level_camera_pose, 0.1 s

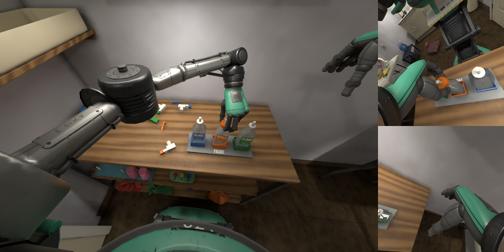R 396 190 310, 0 100 0, 28 0 96, 96, tips 15 -12 123, 21 106 124, 4 106 125, -13 107 122, -28 104 102. L 137 377 310, -1 100 0, -13 0 99, 30, tips 23 -24 125, 24 -69 125, 5 -69 125, -10 -42 56, -22 -42 51. Base. Camera 545, -1 78 62, 100 1 0
R599547327500600500528500596096t500500500i500500500m500500500r500500500l500500500 L534594328499600500487500599030t500500500i500500500m500500500r500500500l500500500 B500500500

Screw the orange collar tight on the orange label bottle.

L534594328499600500487500599033t499501500i500497500m500499500
